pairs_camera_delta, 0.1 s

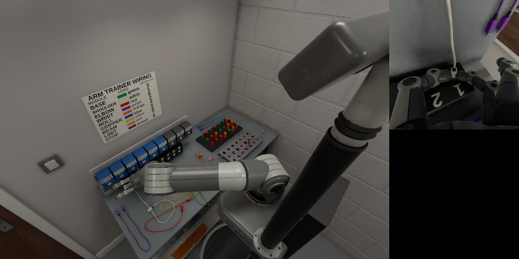R -395 356 1150, -61 49 62, -66 12 -74, 6, tips 0 -17 157, 30 102 173, 0 12 160, -30 106 171. Base. Camera 1084, -2 -74 -67

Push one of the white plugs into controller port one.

position x=-8 y=-5 z=+6 rotation rx=+0.0 ry=-0.1 rz=+0.1 grip=-6 thumb thumb_x=+0 thumb_y=+17 thumb_z=-10 index index_x=+0 index_y=-7 index_z=+3 middle middle_x=+0 middle_y=-29 middle_z=-19 ring ring_x=+0 ring_y=-3 ring_z=+1 | base forward=+0 left=+0 turn_left=+0.0
